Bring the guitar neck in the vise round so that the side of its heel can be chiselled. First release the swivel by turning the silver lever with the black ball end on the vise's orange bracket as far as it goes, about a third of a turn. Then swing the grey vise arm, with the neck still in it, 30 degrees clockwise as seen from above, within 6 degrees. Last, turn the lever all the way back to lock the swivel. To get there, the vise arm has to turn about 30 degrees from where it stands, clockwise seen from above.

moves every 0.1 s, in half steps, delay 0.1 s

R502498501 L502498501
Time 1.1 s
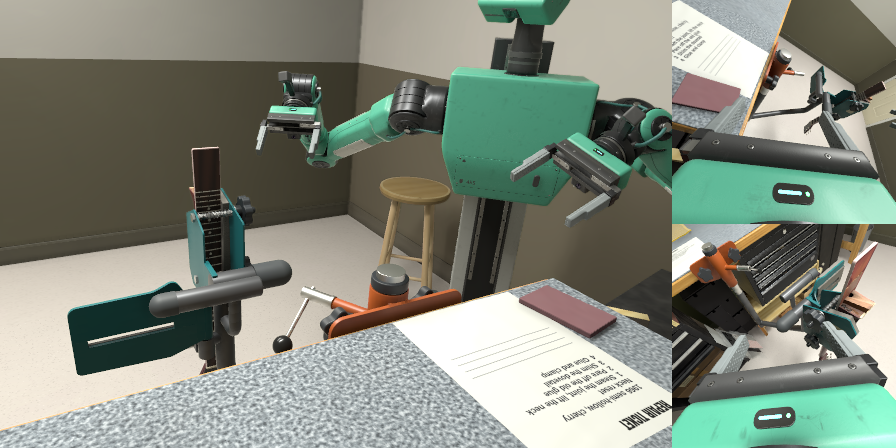C522 R477573525490555417401502514110e496599643 L585563438417546467450467580110e709587454

R502494501 L502494501
R503486502e498486499 L503486502e500488500
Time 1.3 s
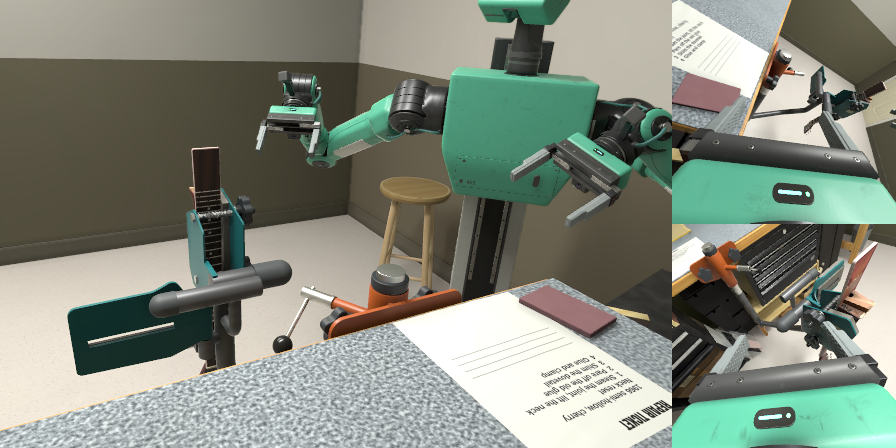C522 R477573525490555417401502514110e496599643 L585563438417546467450467580110e709587454

R503474502e502474501 L503474502e502476501
R503462502e502464501 L503464502e502464501
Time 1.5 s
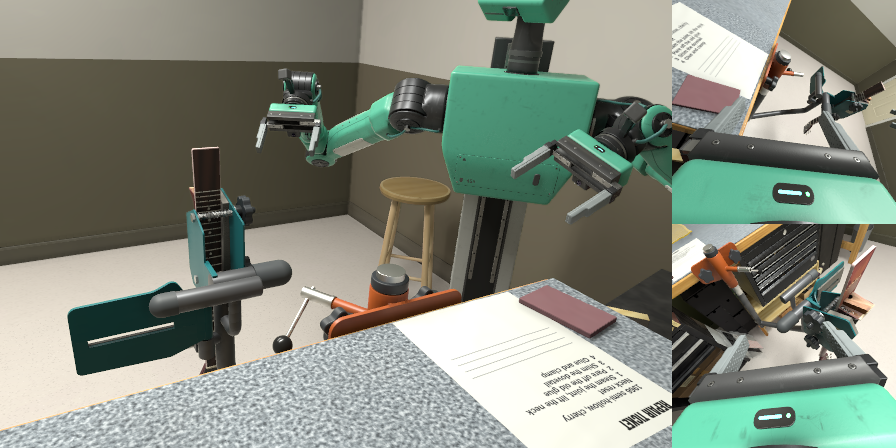C522 R477571525490555417401502514110e496598643 L585561438417546467450467580110e709586454

R502454501e497456498 L502454501e498458499
R502446501e491452496 L502444501e496452495
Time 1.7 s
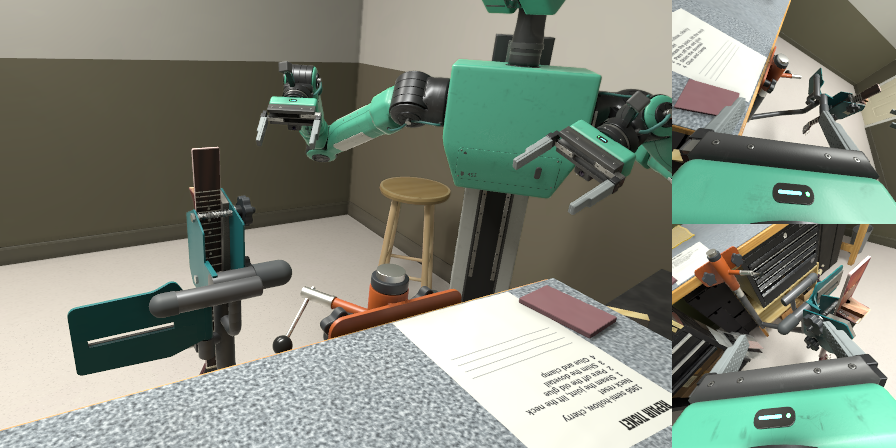C522 R477566525490555417401502514110e496594643 L585556438417546467450467580110e709582454

R502450501e492456497 L502450501e498456496
R502456501e498460499 L503458502e500460500
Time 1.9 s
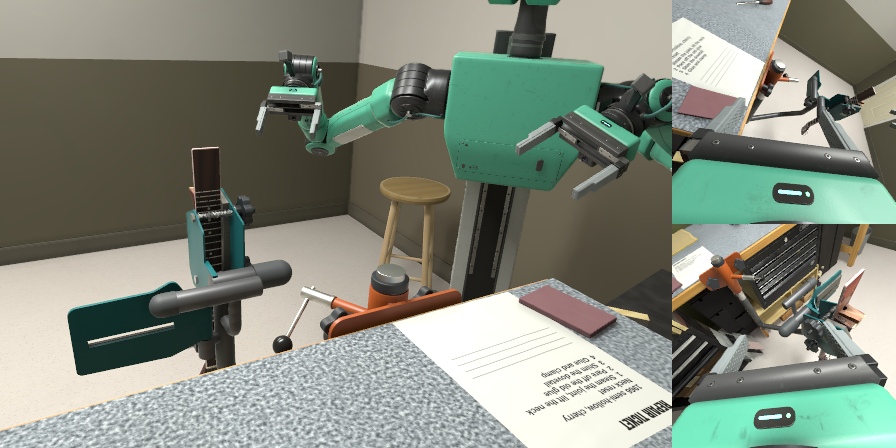C522 R477560525490555417401502514110e495589643 L585550438417546467450467580110e709577454

R503456502e498458499 L503458502e500460500
R503458502e500458500 L503458502e500460500
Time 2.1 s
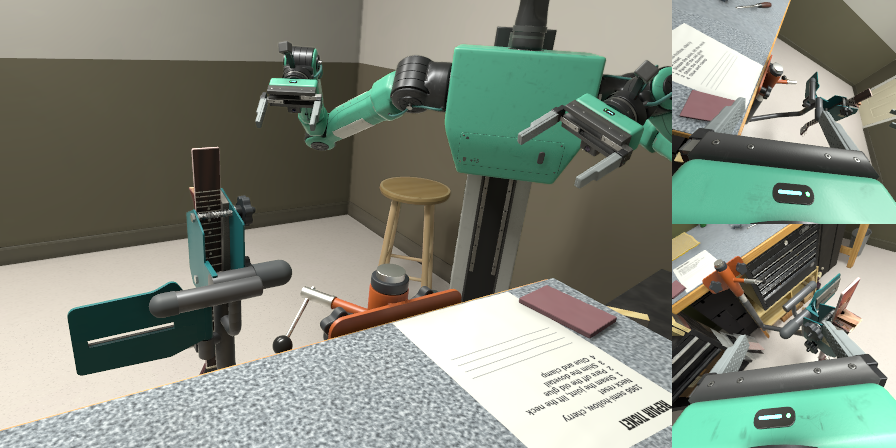C522 R476556525490555417401502514110e495584642 L585546438417546467450467580110e708572454

R503458502e500460500 L502460501e500460500
R502458501e500458500 L502458501e500460500
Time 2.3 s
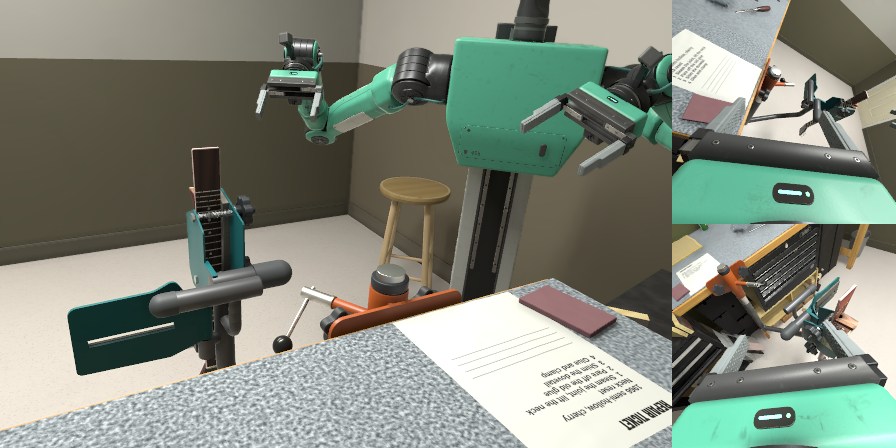C522 R477552525490555417401502514110e495579643 L585541438417546467450467580110e709568454

R502458501e500458500 L503458502e500460500
R502456501e498458499 L502456504e500458500
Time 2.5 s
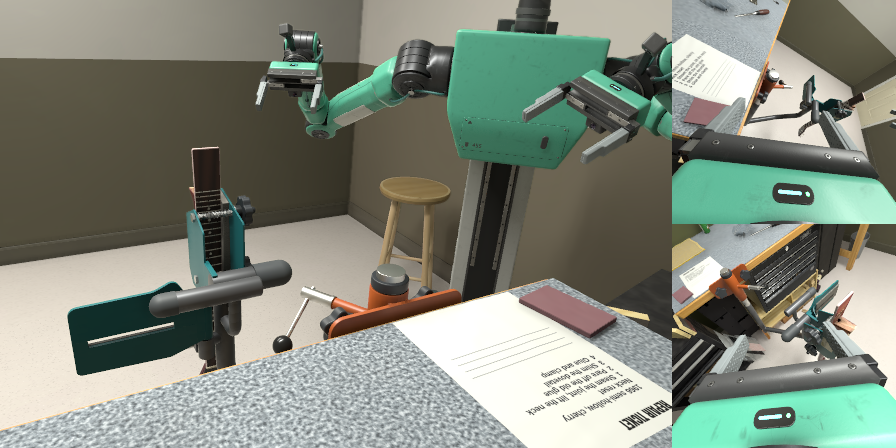C522 R477547525490555417401502514110e495575643 L585536438417546467450467580110e709563454

R503454502e498456499 L502456501e500458500
R503456502e500456500 L502458501e500458500
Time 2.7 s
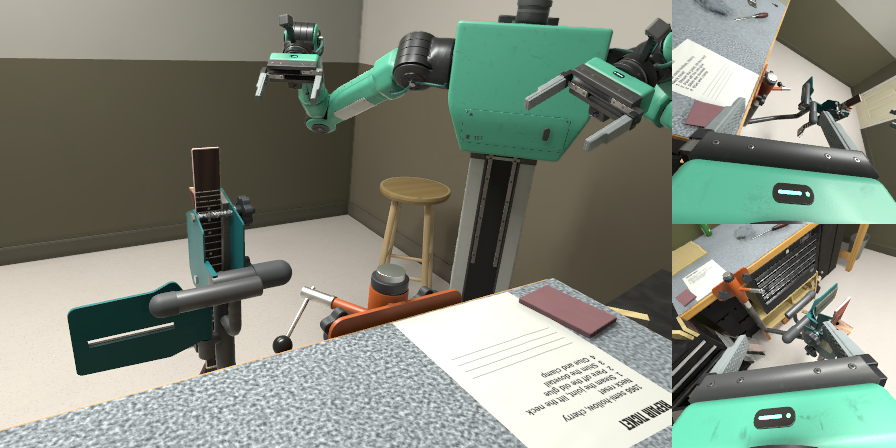C522 R477542525490555417401502514110e495570642 L585532438417546467450467580110e709558454

R503456502e500458500 L503458502e500460500
R502456501e500458500 L503456502e500458500
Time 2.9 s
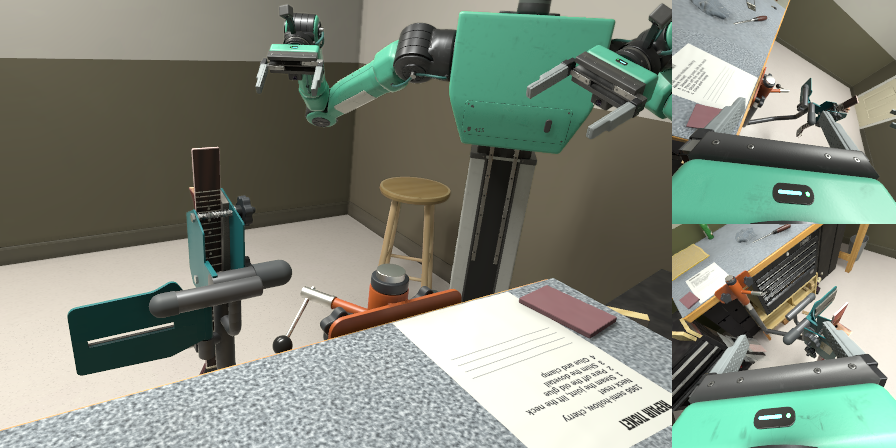C522 R477537525490555417401502514110e495565643 L585527438417546467450467580110e709554454

R502462501e503458502 L503462502e501462503
R502474501e507466504 L502474501e502472504
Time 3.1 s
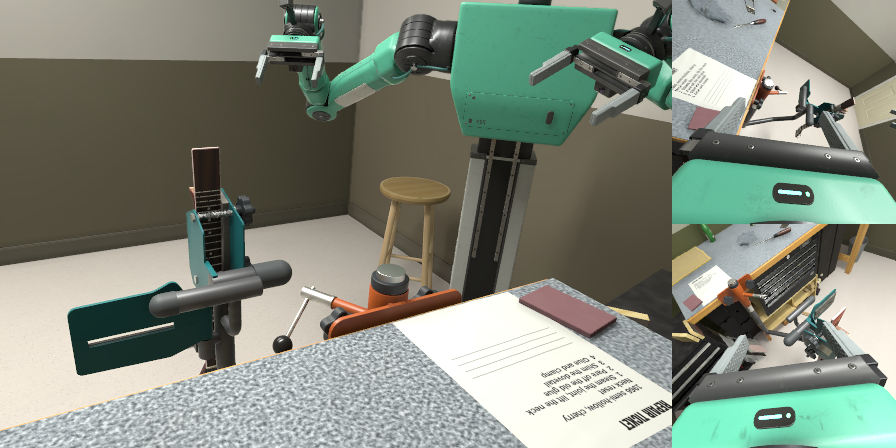C522 R477533525490555417401502514110e495561642 L585522438417546467450467580110e709549454

R503486502e505482503 L502486501e503486502
hold
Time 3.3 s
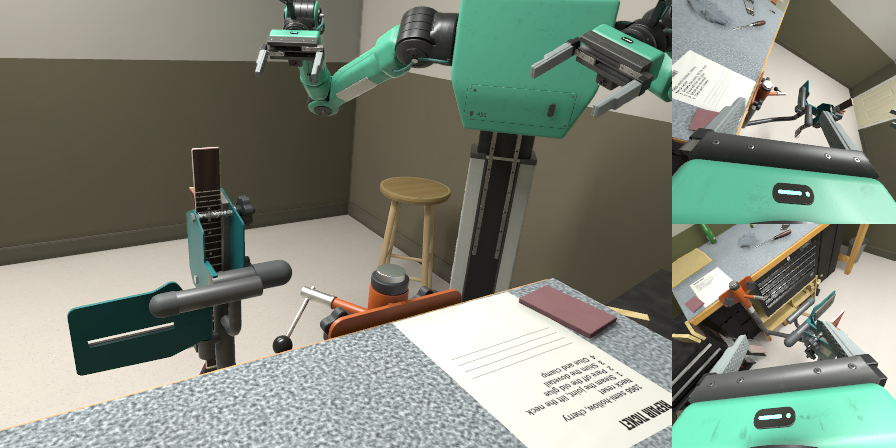C522 R477531525490555417401502514110e496557643 L585520438417546467450467580110e709546454

hold
hold
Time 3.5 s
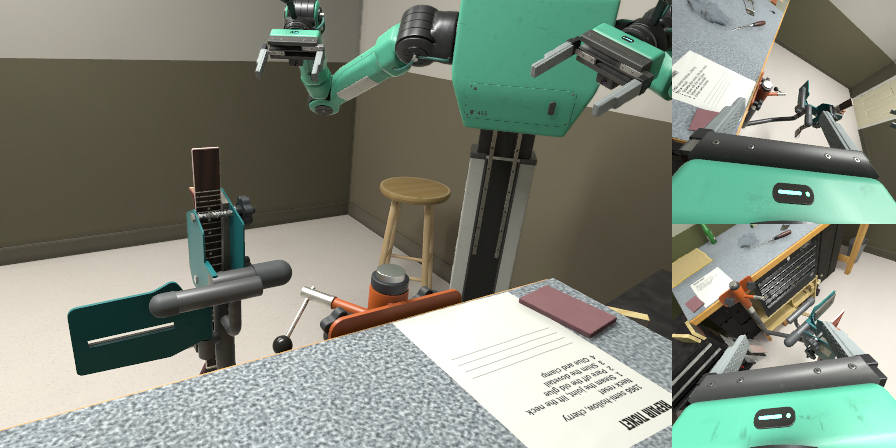C522 R477531525490555417401502514110e496556643 L585520438417546467450467580110e709545455

hold
R503500499
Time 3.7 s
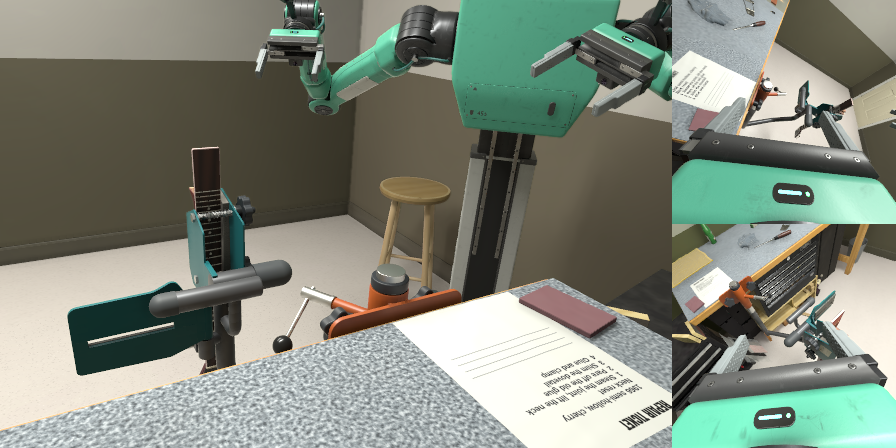C522 R477531525490555417401502514110e496556643 L585520437417546467450467580110e709545455

R506514480501504496500
R509530458500508488500 L503498502
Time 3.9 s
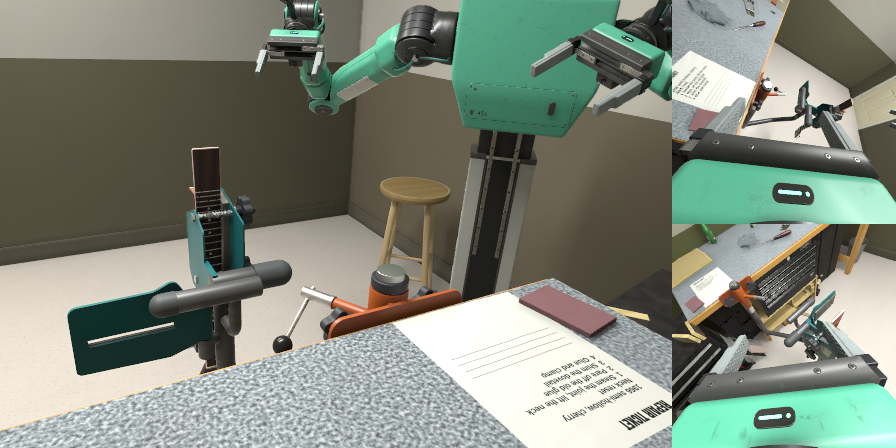C522 R477531524490555417401503514110e496556643 L585520438417546467450467580110e709545455

R512546438501510484500
R512554427502512479500
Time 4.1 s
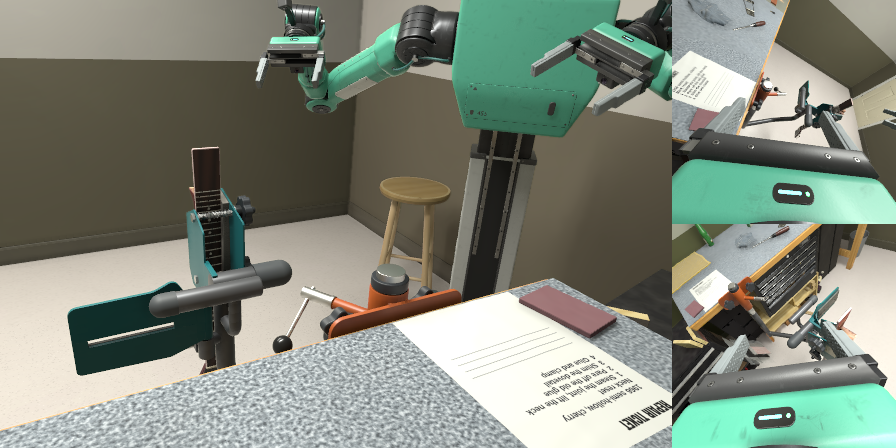C522 R477536518490556418402508518110e494555642 L585520438417546467450467580110e709545455

R513558422501514477500e443472460
R512558420501514477500e438468452
